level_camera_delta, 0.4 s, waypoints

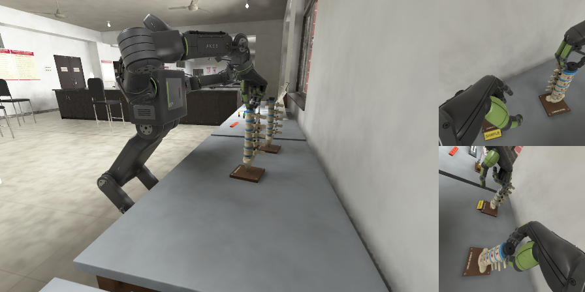R 120 98 795, 0 100 0, 75 0 66, 21, tips 13 29 124, 24 66 125, 6 63 125, -10 40 60, -21 40 54. L 147 100 1008, -13 91 -39, -95 0 32, 32, tips 15 -14 124, 15 -79 125, 7 -44 74, -10 -40 66, -22 -40 59. Base. Camera 391, 0 31 95, 100 1 0

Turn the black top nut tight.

R498500502500582500485t504519494i498490497m500493497r500501498l500500499 L500500500500500500501t500500501i500500500m500500500r500500500l500500500 B499499500
